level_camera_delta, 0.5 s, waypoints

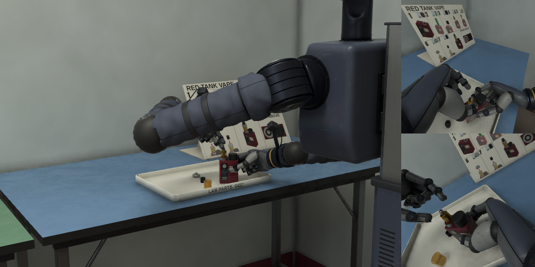R 89 481 1745, -91 42 -2, -2 0 100, 23, tips 16 27 124, 23 65 126, 7 66 125, -10 43 56, -22 42 51. L 58 399 1744, 65 76 0, -11 9 -99, 19, tips 15 -23 124, 15 -70 126, 6 -44 74, -10 -41 66, -21 -39 60. Base. Camera 532, 0 21 98, 100 2 0

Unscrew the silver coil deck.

R500500500500500500485t504531489i498482494m499486493r500499500l501499501 L504500501507517539499t500500499i500500500m500500500r500499499l500500500 B500500500
